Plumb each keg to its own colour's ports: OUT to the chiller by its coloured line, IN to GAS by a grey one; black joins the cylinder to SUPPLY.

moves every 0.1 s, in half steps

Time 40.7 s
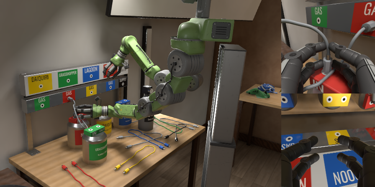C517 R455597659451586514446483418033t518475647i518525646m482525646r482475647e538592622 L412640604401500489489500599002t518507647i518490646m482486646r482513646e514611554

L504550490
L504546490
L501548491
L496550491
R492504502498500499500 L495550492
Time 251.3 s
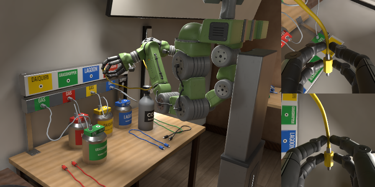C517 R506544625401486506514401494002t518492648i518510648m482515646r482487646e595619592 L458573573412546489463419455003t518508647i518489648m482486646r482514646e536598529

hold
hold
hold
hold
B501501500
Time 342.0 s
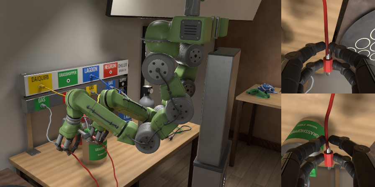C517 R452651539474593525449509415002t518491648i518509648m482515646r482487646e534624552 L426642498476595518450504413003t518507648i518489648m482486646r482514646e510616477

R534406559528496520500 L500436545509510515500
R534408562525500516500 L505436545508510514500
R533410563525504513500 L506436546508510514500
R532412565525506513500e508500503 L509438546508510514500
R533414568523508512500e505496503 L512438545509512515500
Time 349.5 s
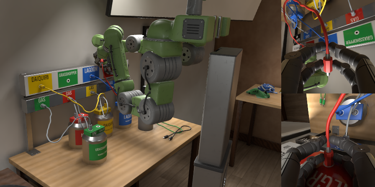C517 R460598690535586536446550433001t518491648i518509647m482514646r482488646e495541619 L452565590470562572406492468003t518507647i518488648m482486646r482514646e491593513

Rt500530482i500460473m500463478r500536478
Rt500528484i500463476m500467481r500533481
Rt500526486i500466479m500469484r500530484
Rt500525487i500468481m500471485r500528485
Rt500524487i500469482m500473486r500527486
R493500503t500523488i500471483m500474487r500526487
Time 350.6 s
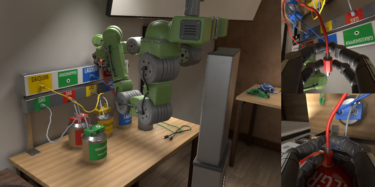C517 R460598690534587537445550433003t518490647i518509647m482515646r482486646e498544617 L450566591470562572406492468003t518507647i518488648m482486646r482514646e491593513

Rt500488500i500513500m500507501r500493501
Rt500492500r500494500
R504498493t500498500i500504500m500502500r500498500 Li500528485
hold
Rt500501500i500499500
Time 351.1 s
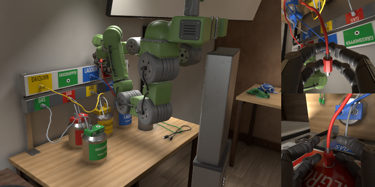C517 R460599690534587536445550433026t518479647i518521646m482521646r482479647e498544617 L451566591470562572406492468003t518507647i518488648m482486646r482514646e491593513

hold
hold
hold
hold
hold
R505498496
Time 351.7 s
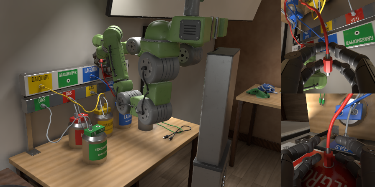C517 R460598690534587536445550433025t518480647i518520646m482520646r482479647e498544617 L451566591470562572406492468003t518507647i518488648m482486646r482514646e491593513

R508496495
hold
hold
hold
R499488490t500495500i500505500m500505500r500496500 L500500496499504506500
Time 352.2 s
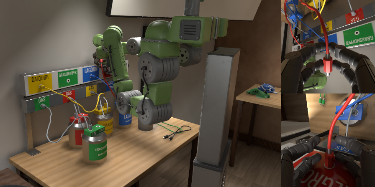C517 R460598690534587536445550433025t518479647i518520646m482521646r482479647e498544617 L451566591470562572406491468003t518507647i518488648m482486646r482514646e491593513

R497476482 L502502497497506512500
R500456467 L502506497494510525500
R504444455t500499500 L503510495489516536500
R518446457503498499500 L504514493487520544500
R533458466506496499500 L505514492485522550500
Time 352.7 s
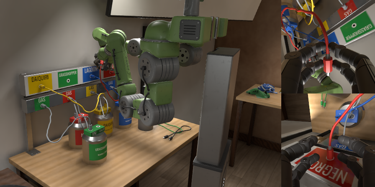C517 R462587682533586538446551433034t518475647i518525647m482525646r482475647e500545611 L451568591462559572409462483003t518507647i518488648m482486646r482514646e495596511

R554468482509492496500 L507516493483522553500
R571468493513488494500 L507518493480522554500
R586468495517488496500 L507518493479520553500
R594464493517490499500 L507518493477520552500
R598464491518494504500 L506520490475520551500
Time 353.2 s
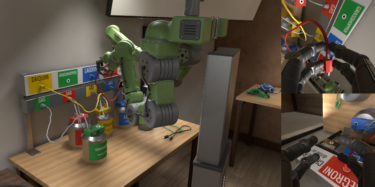C517 R482578681529580553453560435034t518475647i518525647m482525646r482475647e515558602 L452573589449551570438423511003t518507647i518488648m482486646r482514646e502603505

R595468491520496510500 L507522488474520550500
R587474493521498516500 L506526490472520548500
R580478493521500520500 L505530492470518547500
R577480494522500521500e527544491 L505534492469518546500e522514464
R577484494522500521500 L504538490467518545500
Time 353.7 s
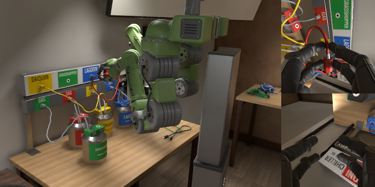C517 R501572680516573566445562445034t518475647i518525647m482525646r482475647e532574594 L453580588441546566476411540003t518507647i518488648m482486646r482514646e508608497

R587490489525500520500 L505542492465518544500
R599496485524500518500 L505544492465518544500
R606496482522502514500 L505544492463518543500
R610502479520504510500 L505548492462518542500
R608510475517506503500 L504550493460518541500
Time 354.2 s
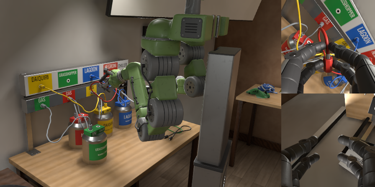C517 R530572677506558581434563459034t518475647i518525647m482525646r482475647e550591582 L454594586434542562523433571003t518507647i518488648m482486646r482514646e513612488

R599514475513506499500 L504552493460518541500
R578512478509506496500 L504554493461518539500
R557510481507504497500 L504560493459518538500
R532506487 L504564493459520538500
R501500498500500500500 L498498499500500500500
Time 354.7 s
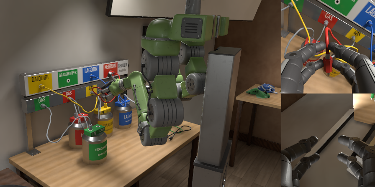C517 R543573674508553584434566465034t518475647i518525647m482525646r482475647e556597573 L455603585431541559543458580003t518507647i518488648m482486646r482514646e515614483

hold
L501498498
hold
hold
R500498496
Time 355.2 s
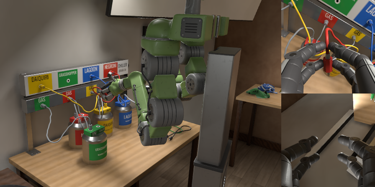C517 R543574674509553584434566465034t518475647i518525647m482525646r482475647e556597573 L454603585431541559543458580003t518507647i518488648m482486646r482514646e514614483

hold
hold
R501498498 L501498498
hold
hold
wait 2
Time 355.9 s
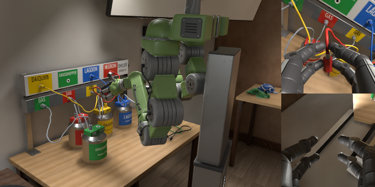C517 R543573674508553584434566464034t518475647i518525647m482525646r482475647e556597573 L455603585431541559543458580003t518507647i518488648m482486646r482514646e514614483

R488484535e478504557 Le499512506
R473468573e461496603
R466460592e455484616 Le499506506
R466460592e465468596
R472466579e472466575
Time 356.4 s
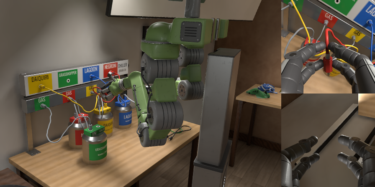C517 R537568689508554584434566464034t518475647i518525647m482525646r482475647e548594595 L455603585431541559543458580003t518507647i518488648m482486646r482514646e514616484

R479470560 L501500494
R487476539
R493484522
R497492508
hold
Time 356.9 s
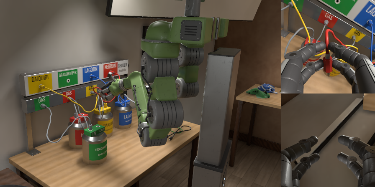C517 R532562703508553584434566464034t518475647i518525647m482525646r482475647e545588604 L455603585431541559543458580003t518507647i518488648m482486646r482514646e514615483

hold
hold
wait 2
R499498497
hold
R499498497
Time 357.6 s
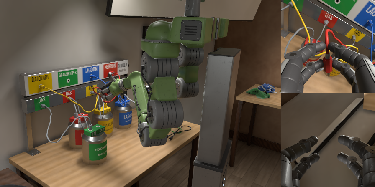C517 R532562703508553584434566464034t518475647i518525647m482525646r482475647e545588604 L455603585431541559543458580003t518507647i518488648m482486646r482514646e514615483

hold
hold
L499512497490504508500
L498528499479510518500
L496540500476512523500
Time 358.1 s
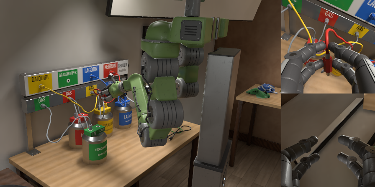C517 R532562703508553584434566464034t518475647i518525647m482525646r482475647e545588604 L454607586430541558550470581003t518507647i518488648m482486646r482514646e515616483

L494544501478512524500
L491546504481512526500
L490548505485510528500
L488552504489508529500
L487552506495506527500
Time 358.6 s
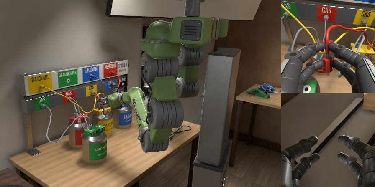C517 R532562703508553584434566464034t518475647i518525647m482525646r482475647e545588604 L451619587426534559560494579003t518506647i518488649m482486646r482514646e516619479

L484556507505504527500
L483558508512502526500
L479554511516500524500
L477544514518500521500
L474528519517500515500
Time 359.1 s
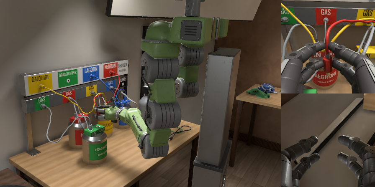C517 R532562703508553584434566464034t518475647i518525647m482525646r482475647e545588604 L445634591422509562562500578003t518506647i518488649m482486646r482514646e516625478

L472514522510500511500
L468504525507500507500
L465502525504500505500
L465500525503500502500
L470500526
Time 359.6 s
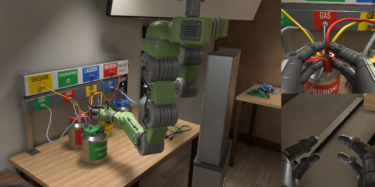C517 R532562703508553584434566464034t518475647i518525647m482525646r482475647e545588604 L436635599422502562562500578003t518506647i518487649m482486647r482514646e512627487

L482498514
hold
hold
hold
hold
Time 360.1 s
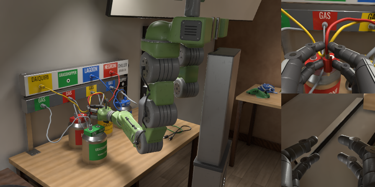C517 R532562703508553584434566464034t518475647i518525647m482525646r482475647e545588604 L434635600422502562562500578003t518506647i518487649m482486647r482514646e511626489

hold
hold
L493498507
L486498515
L481496519502500501500
L477496521
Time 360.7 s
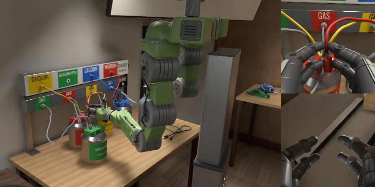C517 R532562703508553584434566464034t518475647i518525647m482525646r482475647e545588604 L432635603422502562562500578003t518505646i518487649m482486647r482514646e509626493

L476496523
L475496525500498500500
L475496525
L473496523
L475496522500500500500
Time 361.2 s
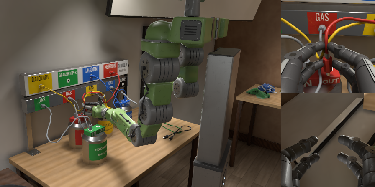C517 R532562703508553584434566464034t518475647i518525647m482525646r482475647e545588604 L425634610421501562562500579003t518505646i518487649m482486647r482513646e505624501

L475494522
L478496519
L483496515
L491498506
hold
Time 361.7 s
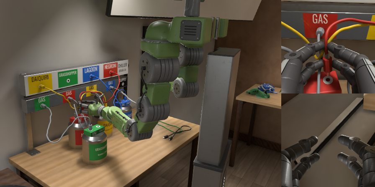C517 R532562703508553584434566464034t518475647i518525647m482525646r482475647e545588604 L419633615421501562562500579003t518505646i518486649m482486647r482513646e501621507

L499498497
hold
hold
hold
L504498500497500508500t500475485i500543472m500538478r500464479
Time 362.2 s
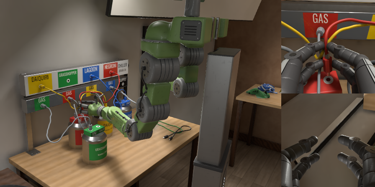C517 R532562703508553584434566464034t518475647i518525647m482525646r482475647e545588604 L419634615421501562562501579002t518504646i518486649m482486647r482513646e501621507

L506500501495500511500t500465473i500555452m500550460r500452461
L506504501496502510500t500464472i500556450m500551458r500451460
L503512499
L501514498500500500500
L501514498
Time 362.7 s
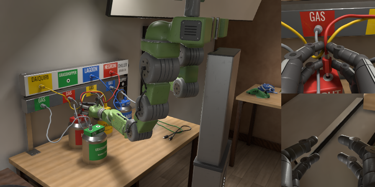C517 R532562703508553584434566464034t518475647i518525647m482525646r482475647e545588604 L420636616422498562562506578001t518503645i518486649m482486647r482512646e501622508

L501512498
L502512497
L501510498
L501510498
hold
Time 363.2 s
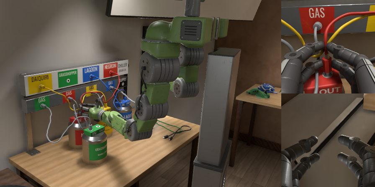C517 R532562703508553584434566464034t518475647i518525647m482525646r482475647e545588604 L420638616422498562562506578001t518503645i518486649m482486647r482512646e501622509

hold
hold
L500514496
L500522496
L500530496
L502530497
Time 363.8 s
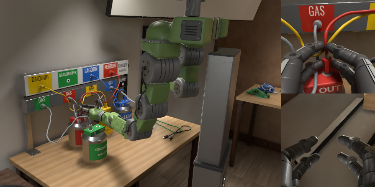C517 R532562703508553584434566465034t518475647i518525647m482525646r482475647e545588604 L420640616422497562562506578001t518503645i518486649m482486647r482512645e500622509

L503536495i500556450
L501540494m500552458
L500544496
L501550494
L500546496
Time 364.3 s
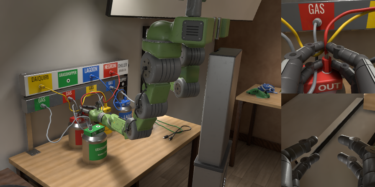C517 R533562702508553584434566465034t518475647i518525647m482525646r482475647e545588604 L420641616422495562562506578001t518503645i518486649m482485647r482511645e500621511

L500550496
L501552494
hold
hold
L500532496t500467475i500554453m500550461r500455464
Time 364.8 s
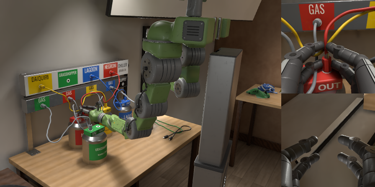C517 R533562702508553584434566465034t518475647i518525647m482525646r482475647e545588604 L420641616422494562562506578001t518503645i518486649m482485647r482511645e500621512

L500516496t500470479i500551460m500547467r500458470
L499512497t500480486i500541472m500537477r500467480
Lt500500497i500516490m500515493r500489495
Lt500515502i500496497m500497500r500507501
Lt500518502i500493498m500495500r500509501
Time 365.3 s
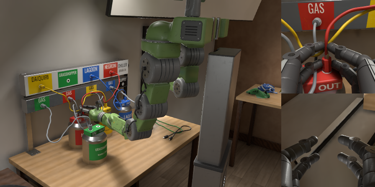C517 R532562703508553584434566465034t518475647i518525647m482525646r482475647e544588605 L420641616422497562562506578004t518506644i518486647m482484647r482513645e500622510

Lt500519503i500491499m500495500r500510501
Lt500512501i500493499m500496499r500508501
Li500495500
Lt500501500i500499500m500502499r500499500
Lt500491497i500511497m500513496r500487496
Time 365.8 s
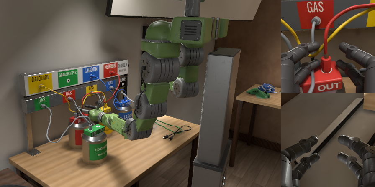C517 R532562703508553584434566464034t518475647i518525647m482525646r482475647e545588604 L420642617422497563562506578033t518526647i518477646m482478646r482523647e500622510

Lt500483495i500521493m500522492r500479492
Lt500483494i500523491m500523491r500478491
Lt500490497i500517494r500484494
Lt500499501i500509498m500514496r500488497
Lt500506504i500499502m500504500r500497501
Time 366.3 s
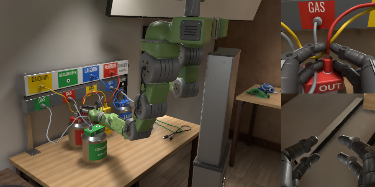C517 R532562703508553584434566464034t518475647i518525647m482525646r482475647e545588604 L419642616422497562562506578005t518510643i518489644m482486645r482514644e500622510

Lt500508504i500495502m500500501r500501502
Li500497501m500501500
Lt500502501m500503500
Lr500499500
Lm500504499
